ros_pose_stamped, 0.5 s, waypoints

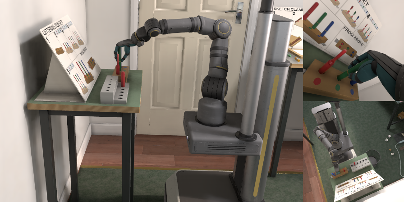R 488 -87 83, 23 -8 -97, 91 -33 25, 5, tips 7 31 103, 19 49 105, 4 49 106. Base. Camera 371 1404 472, -2 -93 -37, -100 1 4
pose: {position: {x: 0.4876, y: -0.0866, z: 0.0830}, orientation: {x: 0.814, y: 0.568, z: 0.072, w: 0.102}}
gripper: {position: 0.0050}
thumb: {thumb_x: 0.0066, thumb_y: 0.0314, thumb_z: 0.1029}
index: {index_x: 0.0191, index_y: 0.0492, index_z: 0.1050}
middle: {middle_x: 0.0036, middle_y: 0.0488, middle_z: 0.1060}
base: {forward: 0.0000, left: 0.0000, turn_left: 0.000}

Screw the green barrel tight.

pose: {position: {x: 0.4887, y: -0.0858, z: 0.0687}, orientation: {x: 0.916, y: 0.381, z: 0.047, w: 0.117}}
gripper: {position: 0.0000}
thumb: {thumb_x: 0.0129, thumb_y: 0.0452, thumb_z: 0.0977}
index: {index_x: 0.0175, index_y: 0.0394, index_z: 0.1012}
middle: {middle_x: 0.0036, middle_y: 0.0420, middle_z: 0.1034}
